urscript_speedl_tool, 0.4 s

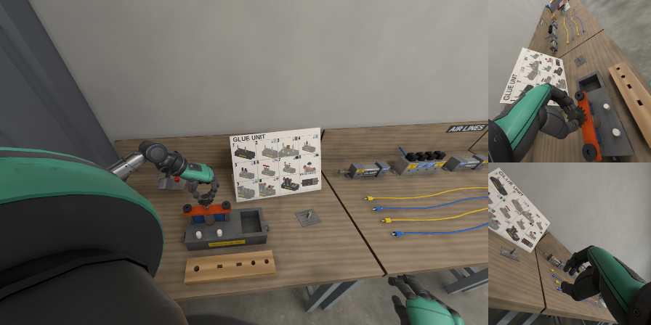R 344 483 119, 31 71 64, 12 -69 71, 19, tips 15 30 124, 24 64 125, 6 64 125, -10 40 66, -22 39 59. L -128 457 378, -2 100 -1, -93 -2 -36, 18, tips 15 -28 124, 24 -61 125, 6 -61 125, -10 -43 56, -21 -42 51. Base. Head 34 40. Camera 667, 0 64 77, 100 0 0

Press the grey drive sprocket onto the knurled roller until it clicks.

speedl(in_tool([0.000, 0.000, 0.000, 0.00, 0.00, 0.00]), a=5) # right
rq_move(203) # right
set_thumb([0.000, 0.000, 0.000]) # right
set_index([0.000, 0.000, 0.000]) # right
set_middle([0.000, 0.000, 0.000]) # right
set_ring([0.000, 0.000, 0.000]) # right
set_little([0.000, 0.000, 0.000]) # right
speedl(in_tool([0.014, -0.001, 0.038, 0.01, 0.01, 0.05]), a=5) # left
rq_move(247) # left
set_thumb([0.000, 0.000, 0.000]) # left
set_index([0.000, 0.000, 0.000]) # left
set_middle([0.000, 0.000, 0.000]) # left
set_ring([0.000, 0.000, 0.000]) # left
set_little([0.000, 0.000, 0.000]) # left
set_base([0.000, 0.000, 0.000])
set_head([0.00, 0.00])
